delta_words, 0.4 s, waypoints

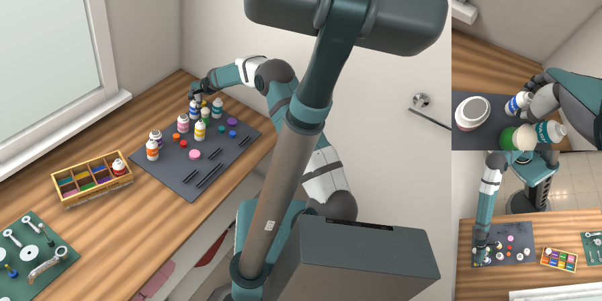R -22 941 1065, -9 100 -3, -34 0 94, 36, tips 15 20 124, 24 71 125, 7 71 125. Base. Camera 1013, 8 75 66, 99 -11 0

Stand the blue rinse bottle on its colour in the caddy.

R left 1 up 21 near 1 tipaway 0 close 16t500509499i499496500m500498500 B500500500
